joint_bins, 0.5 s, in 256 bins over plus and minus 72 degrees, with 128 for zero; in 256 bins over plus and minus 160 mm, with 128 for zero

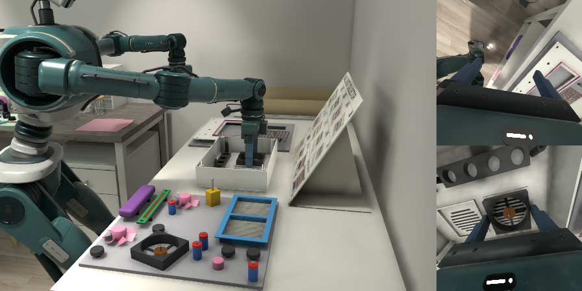R joints 82 10 -93 51 -93 82 -117, 588 -75 28, -1 0 -100, 35 94 0, 87. L joints 88 77 -85 115 -89 93 -54, 389 356 133, 0 -1 -100, 100 -3 0, 110. Torso joints 350. Base. Camera 345 -1228 462, 12 94 -32, 99 -13 -2

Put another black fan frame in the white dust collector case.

139 141 132 149 132 139 137 202 128 128 128 128 128 128 128 255 128 128 128 128
